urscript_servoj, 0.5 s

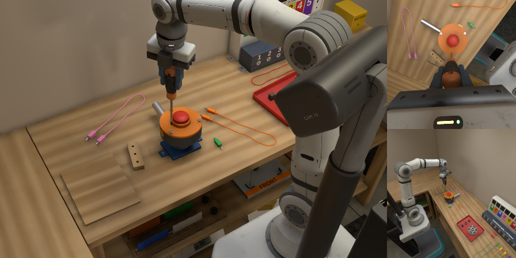R joints -15 6 101 0 72 -109, 489 117 1137, 1 0 -100, -83 -56 -1, 31. Torso joints 469. Base. Camera -334 593 1920, 59 -39 -71, -53 -84 2
servoj([-0.2666, 0.1000, 1.7710, -0.0003, 1.2580, -1.8995])
rq_move(182)
set_torso([0.469])
set_base([0.000, 0.000, 0.0000])

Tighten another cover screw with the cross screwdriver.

servoj([-0.2576, 0.0779, 1.8086, -0.0041, 1.2508, -2.3885])
rq_move(204)
set_base([0.000, 0.000, 0.0003])
